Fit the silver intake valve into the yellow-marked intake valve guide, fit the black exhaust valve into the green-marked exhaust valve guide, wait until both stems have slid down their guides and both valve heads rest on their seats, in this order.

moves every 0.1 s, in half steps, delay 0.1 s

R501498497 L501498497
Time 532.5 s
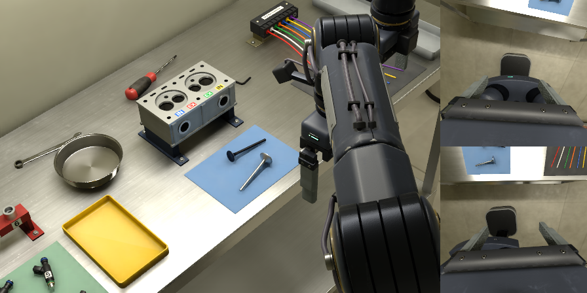C544 R555688482500600500568500573110e626622449 L525678419500600500568500573110e524619341

B502496500
B507485500
L504500502 B514472500
B521460500
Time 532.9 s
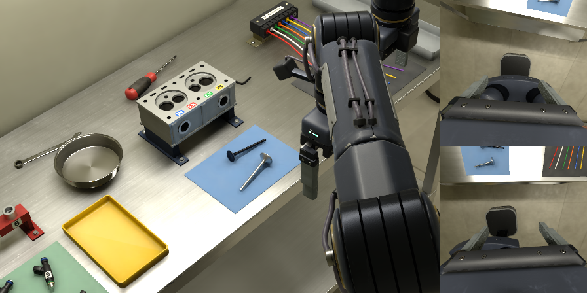C544 R556688485500600500568500573110e627622452 L526678422500600500568499573110e525619344

B524453499
B524452499
B522456500
R501498494 B519463500
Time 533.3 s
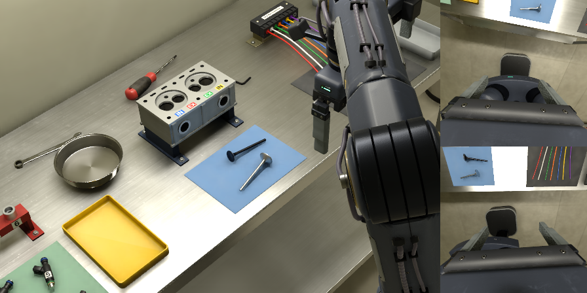C544 R563688509500600500568500573110e633622473 L533678446500600500568500573110e530619365

B513473499
B506488500
hold
hold
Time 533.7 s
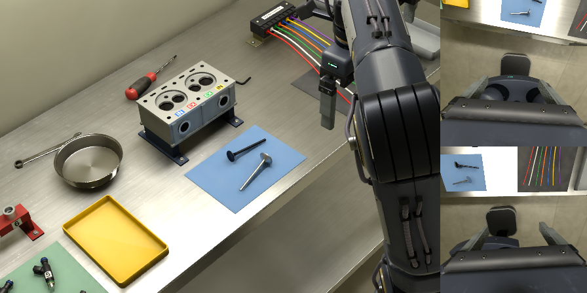C544 R566688519500600499568500573110e637622485 L536678456500600500568500573110e534620377

hold
hold
hold
hold
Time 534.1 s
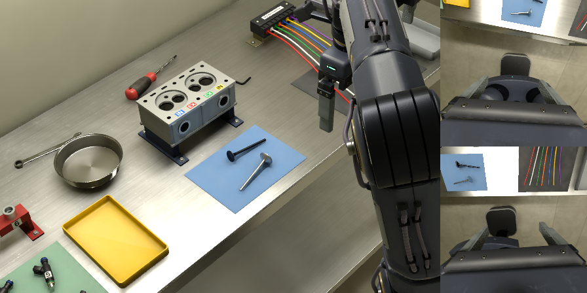C544 R566688518500600500568500573110e636622485 L535678455500600500568500573110e534619377

hold
L495510510500502500500
L488524529500504500495
L478538547498514497500
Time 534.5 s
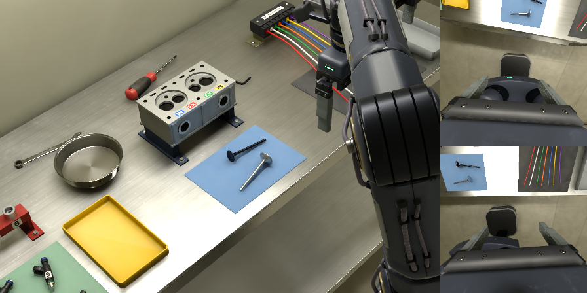C544 R566688518500600500568500573110e637622485 L534680458500600500569500572110e534619380

L473550561495528496481
L469556563492542495500
L470554560492550495470
L472552556492554495500
